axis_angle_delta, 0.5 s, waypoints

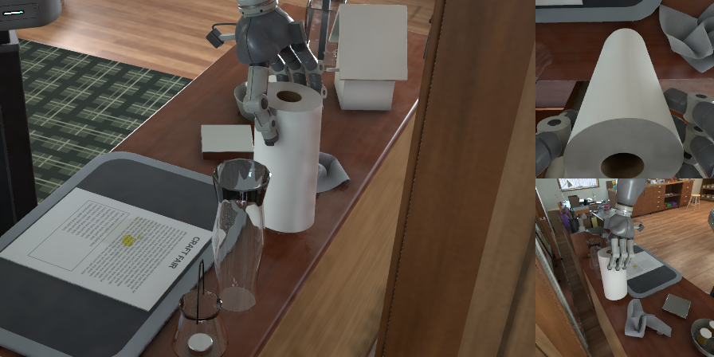R 587 457 227, 22 22 -95, -66 75 2, 84, tips 0 -56 176, 30 46 178, 0 52 178, -30 45 178. Camera 1683 -25 916, -76 32 -56, 35 93 5

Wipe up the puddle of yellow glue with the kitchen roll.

position: 0.2 1.9 -3.0; rotation: 0.75 -0.65 0.13 0.5; gripper: 6.9; thumb: 0.0 2.7 -0.3; index: 0.0 -1.6 -0.2; middle: 0.0 -1.3 -0.1; ring: 0.0 -1.4 -0.2
